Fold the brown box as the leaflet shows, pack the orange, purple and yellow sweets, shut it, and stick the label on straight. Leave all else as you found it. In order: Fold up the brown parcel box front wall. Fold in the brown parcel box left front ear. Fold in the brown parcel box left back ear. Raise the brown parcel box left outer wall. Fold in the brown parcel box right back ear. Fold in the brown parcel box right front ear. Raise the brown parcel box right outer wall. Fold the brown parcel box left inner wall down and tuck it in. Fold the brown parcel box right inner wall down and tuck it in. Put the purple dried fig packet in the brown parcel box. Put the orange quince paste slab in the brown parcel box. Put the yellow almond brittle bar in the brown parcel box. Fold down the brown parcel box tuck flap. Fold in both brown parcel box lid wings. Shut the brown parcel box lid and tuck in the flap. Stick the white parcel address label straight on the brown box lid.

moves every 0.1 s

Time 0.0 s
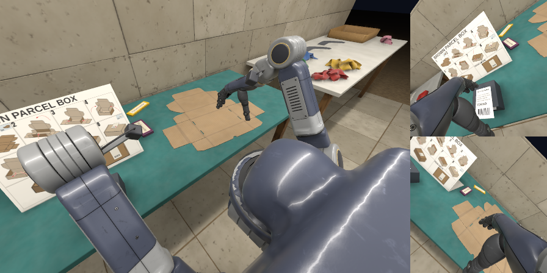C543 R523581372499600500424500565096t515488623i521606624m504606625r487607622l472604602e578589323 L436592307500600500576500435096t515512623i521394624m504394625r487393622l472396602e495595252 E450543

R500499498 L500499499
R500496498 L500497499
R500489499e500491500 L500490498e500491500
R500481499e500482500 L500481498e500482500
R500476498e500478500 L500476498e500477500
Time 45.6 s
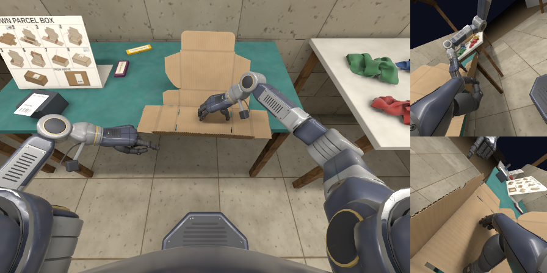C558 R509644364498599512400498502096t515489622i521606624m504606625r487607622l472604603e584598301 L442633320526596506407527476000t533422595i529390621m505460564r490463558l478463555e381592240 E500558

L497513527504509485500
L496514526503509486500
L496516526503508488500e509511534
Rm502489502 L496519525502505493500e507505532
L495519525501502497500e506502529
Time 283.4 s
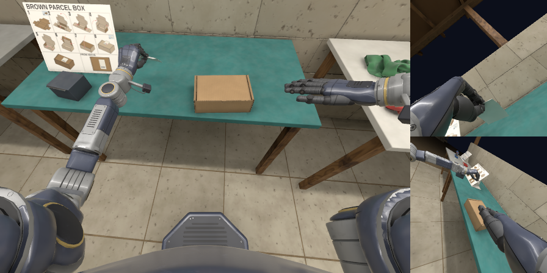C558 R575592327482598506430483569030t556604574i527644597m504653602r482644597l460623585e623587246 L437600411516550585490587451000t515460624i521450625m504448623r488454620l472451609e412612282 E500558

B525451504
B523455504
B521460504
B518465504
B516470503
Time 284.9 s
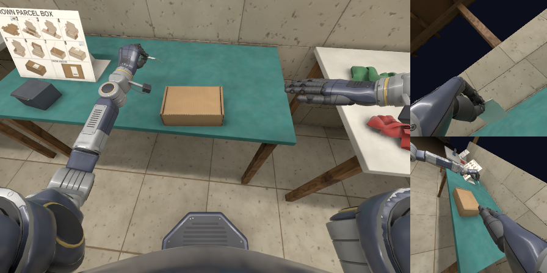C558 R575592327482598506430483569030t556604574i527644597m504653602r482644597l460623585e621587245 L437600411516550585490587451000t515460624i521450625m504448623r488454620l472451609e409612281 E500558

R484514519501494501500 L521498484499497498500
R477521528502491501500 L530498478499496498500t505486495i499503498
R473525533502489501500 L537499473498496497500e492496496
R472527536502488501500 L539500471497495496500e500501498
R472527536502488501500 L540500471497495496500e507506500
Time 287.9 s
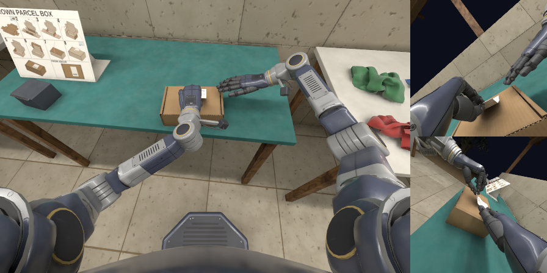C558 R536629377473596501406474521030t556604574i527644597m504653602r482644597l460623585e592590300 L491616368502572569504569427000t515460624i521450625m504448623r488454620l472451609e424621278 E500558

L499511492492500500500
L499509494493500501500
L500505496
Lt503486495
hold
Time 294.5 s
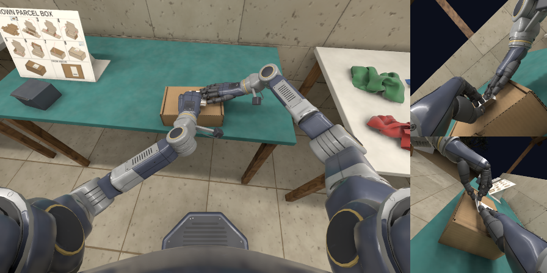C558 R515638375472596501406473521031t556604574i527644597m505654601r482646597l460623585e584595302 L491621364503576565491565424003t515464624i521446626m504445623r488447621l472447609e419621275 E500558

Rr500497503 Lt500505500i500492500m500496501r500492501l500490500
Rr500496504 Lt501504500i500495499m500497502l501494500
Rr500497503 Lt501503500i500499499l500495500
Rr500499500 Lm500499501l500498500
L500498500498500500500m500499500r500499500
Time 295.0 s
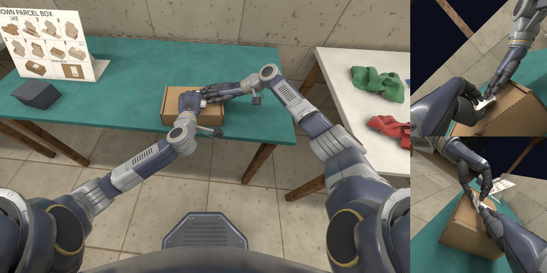C558 R515637375472596501406473521030t556604574i527644597m505654602r482645597l460623585e584595302 L491621364503576564491564424014t515469624i521440626m504441625r488440622l473438609e419621275 E500558

Rr500500501 L500498501494499500500
Rr500499502 L500497502489498500500t500499500
Rr500499502 L501496504486498500500e513494520
Rm499497503r500496504 L503493504486499500500e531508506
Rr500499500 L503495502488499500500t501499500e545519490
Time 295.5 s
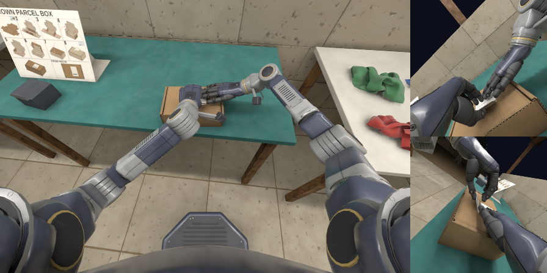C558 R515637375472596501406472521030t556604574i527644597m505653602r483644599l460623585e584595302 L491619366502589546493546412014t514469624i521440626m504440625r488439622l473438609e426620281 E500558

L501498499490499500500t501498500e549519484
Rm499497502r500500499 L499499498490499500500t502498500e547513486
Rr499501498 L499500497489499501500t502498500e545507491
Rr499501498 L499500495489498501500e541501496
Rm499496504r499501497 L499500493488498500500e536497501
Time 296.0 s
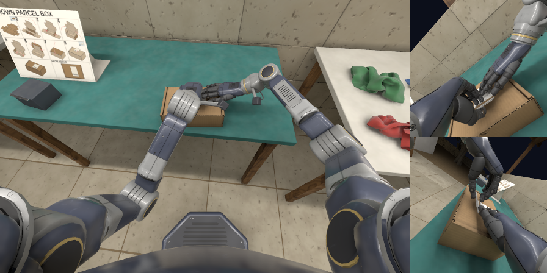C558 R515637375472596501406472521030t556604574i527644597m504652602r483644599l460623585e584595302 L491620364500596527495527404011t516467625i521440626m504440625r488439622l473438609e451626276 E500558

Rm499497503r499500497 L499500492486498500500t500499500e532494506
L501502493486498500500e526492509
Rr500497501 L502504496489499500500e518492508
Rm499498503r500501497 L503506498492499501500t499500500e512494507
Rr499504495 L504507499493499501500e509495506
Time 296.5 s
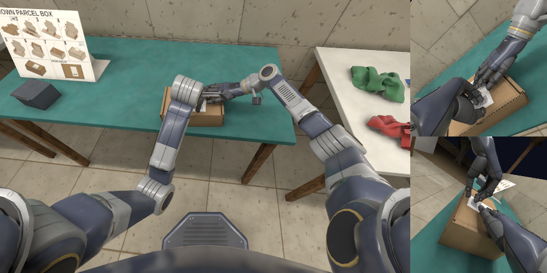C558 R515638375472596501406473521030t556604574i527644597m504654601r482645595l460623585e584595302 L493622361500600506498506400011t515466624i521440626m504440625r488439622l473438609e463623279 E500558

Rr500500499 L504507500494499500500e507495505
Rm499497504r500501500 L504505501496499499500
Rm499497505r500501501 L502504500497500500500
Rr500501501
Rr501498504
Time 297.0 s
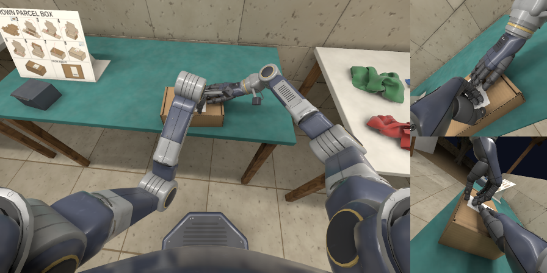C558 R515638375472596501406473521030t556604574i527644597m504654602r482647594l460623585e584595302 L494624362500600500498500400010t515466624i521441625m504440625r488439622l473438609e465621281 E500558

Rm500495505 L500502499500500500500
Rm500494506r500498502
R501501499 L498502498i501499500
R504502499m499497503 L495502498
R507502499 L491502499
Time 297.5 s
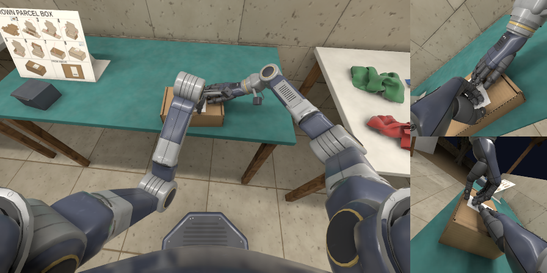C558 R515638375472596501406473521030t556604574i527644597m504654602r482645597l460623585e584595302 L494624361500600501498501400011t515466624i522440625m504440625r488439622l473438609e465621280 E500558

R510501499r500499501 L488502499e501502497
R512501499 L487501499e502502496
R512501499r500499502 L489501499i499498501e501501497
R510501499r500499502 L492501499
R509501499
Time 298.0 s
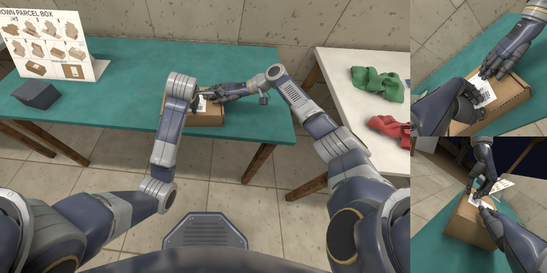C558 R521638375473596501406473521030t556604574i527644597m504654601r482645597l460623585e586595301 L489624361500600500498500400011t515466624i521440625m504440625r488439622l473438609e465622279 E500558

R507501499m500496505
L498502500
Rr500499501
Rm500496504
Rm500497503
R500498499 L498498499501499501500t500508500i500489501m500492501r500492500l500492500
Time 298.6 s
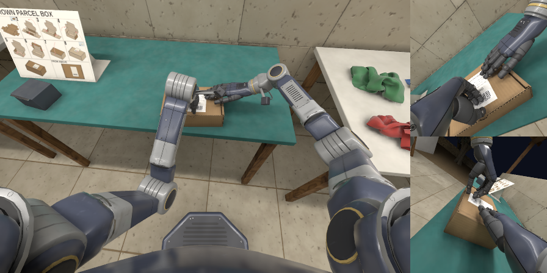C558 R522637375473596501406473521030t556604574i527644597m504654601r482645597l460623585e587595300 L488624362500600500498500400011t515466624i521441625m504440625r488439622l473438609e465622279 E500558

R500492499m500495504 L499492498503497501500t500517500i500480500m500487500r500488500l499485500
R501483499m500496504e506490503 L499484498506495501500t500523500i500474499m500482500r500482500l498480501
R501476497m500498502 L498477497508494502500t500518500i500483499m500486500l500483500
R504473494500502499500m500502498r500500499 L492476496510493503500i500493500m500487500r500488500
R509474489500503499500m500503497 L483478496511492503500r500492500l501496499
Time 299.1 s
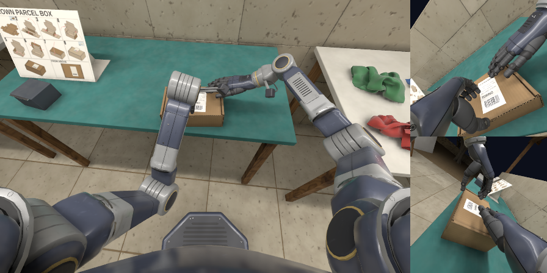C559 R523628374474597501406474522028t556604574i527644597m504650605r482644598l460623585e590591300 L487615361496599512507512401057t515489625i521415625m504420625r488420622l472415610e466622278 E500558

R517476482499505499500m500503497 L473481495512492503500r500495500
R524477475499508499500m500502498 L464483494513491503500m500499500
R529478470499509499500e531500468 L457485492513490503500
R531478467498510499500e530499465 L455485492513490504500
R532477466498510499500e526499464 L454486493514490504500
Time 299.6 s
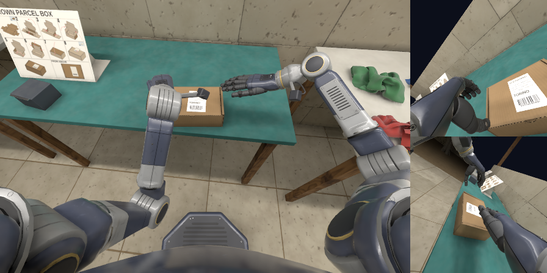C558 R537616361476597503410476536030t556604574i527644597m504653602r482644597l460623585e605591285 L467606359486593534522536409060t515491625i521416626m504416625r488415622l472413609e459627271 E500558

R532478467498510499500e523499464 L454486493514490503500
R533478467498510499500e520497464 L454486493514489503500
R533478467498510499500e518496463 L454486493514489504500
R532477467498510499500e515495463 L459488494513491504500
R532477467498510499500e513494464 L466490495511492503500
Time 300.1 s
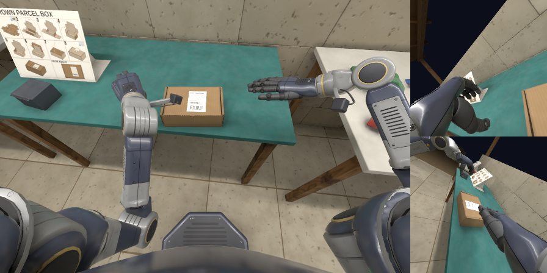C558 R557603342479598506420479556030t556604574i527644597m504653602r482644597l460623585e616590264 L441598356472579554535561429060t515491625i521416626m504416625r488415622l472413609e452631259 E500558

R533477467498510499500e511493464 L477493496507494502500
R533478467498510499500e508493464 L489497498
R529480470498509499500
R524483475498507499500
R516488483498505499500
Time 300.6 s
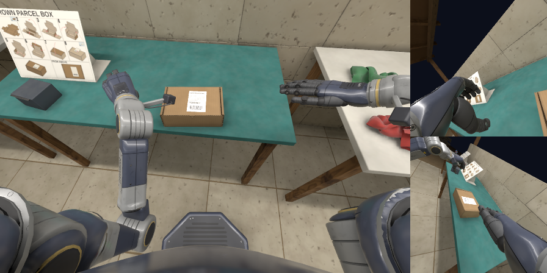C558 R573592327481598506430482569030t556604574i527644597m504653602r482644597l460623585e620588246 L436596356468577556537564433060t515491625i521416626m504416625r488415622l472413609e451631257 E500558

hold
hold
hold
R499499499
hold
hold
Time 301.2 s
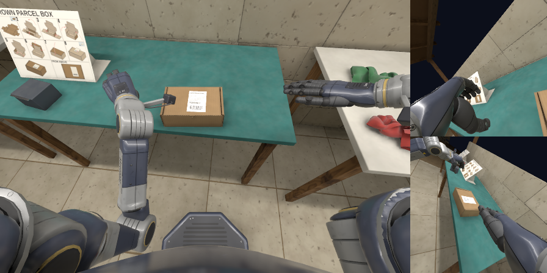C558 R574592326481598506430483570030t556604574i527644597m504653602r482644597l460623585e620587244 L436597356468577556537564433060t515491625i521416626m504416625r488415622l472413609e451631257 E500558

R498499499
hold
hold
hold
hold
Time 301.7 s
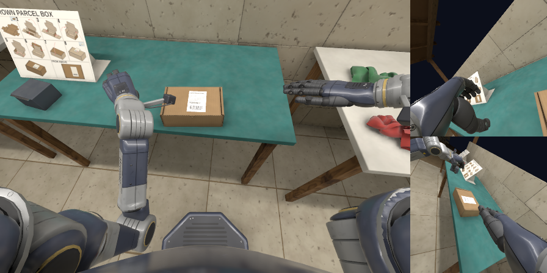C558 R574592326481598506430483570030t556604574i527644597m504653602r482644597l460623585e620587244 L436597356468577556537564433060t515491625i521416626m504416625r488415622l472413609e451631257 E500558

hold
hold
hold
hold
hold
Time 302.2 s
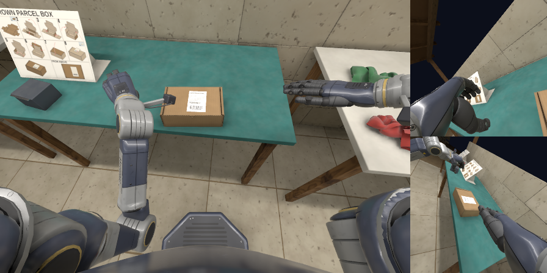C558 R574592326481598506430483570030t556604574i527644597m504653602r482644597l460623585e620587244 L436597356468577556537564433060t515491625i521416626m504416625r488415622l472413609e451631257 E500558

done
